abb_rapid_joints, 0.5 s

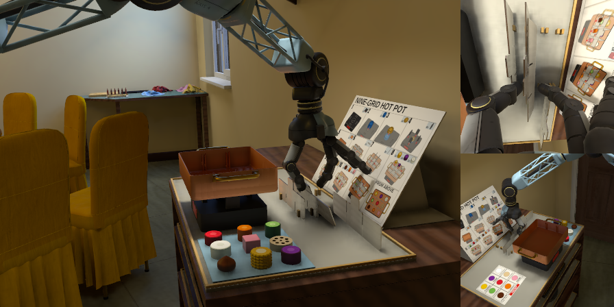R joints 31 70 48 71 -56 57 38, 908 -93 90, 8 -2 -100, 97 -23 9, 28, tips 0 -41 176, 30 125 157, 0 11 178, -30 125 157. Torso joints 586. Camera 254 -1009 424, 40 89 -23, 90 -42 -4
MoveAbsJ [30.7,70.2,47.8,71.1,-56.3,56.7,37.5], vmax, fine, tool0;
g_MoveTo 28.3;
Set_thumb [0.0,-40.5,175.7];
Set_index [30.3,124.7,156.8];
Set_middle [0.0,11.1,178.1];
Set_ring [-30.3,124.7,156.9];
Set_torso [586.4];

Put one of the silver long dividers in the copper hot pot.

MoveAbsJ [30.7,70.3,47.8,71.0,-56.3,56.8,37.5], vmax, fine, tool0;
g_MoveTo 20.4;
Set_thumb [0.0,-35.4,175.6];
Set_index [30.3,125.7,156.8];
Set_middle [0.0,7.0,177.4];
Set_ring [-30.3,124.7,155.9];
